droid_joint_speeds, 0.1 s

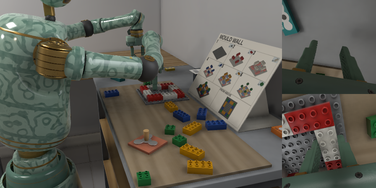R joints 91 2 -72 74 116 -127 -59, 556 27 36, 1 0 -100, 14 99 0, 30. L joints 106 48 -80 91 133 -124 -12, 575 284 111, 0 -1 -100, 99 -14 1, 41. Torso joints 187. Base. Camera 63 -1149 459, 32 88 -34, 93 -35 -3

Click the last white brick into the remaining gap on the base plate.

[0.02, 0.00, 0.00, 0.01, 0.03, -0.01, 0.02, 0.99, 0.00, 0.01, 0.00, 0.02, 0.00, 0.00, 0.01, 0.62, 0.001, 0.000, 0.000, 0.00]
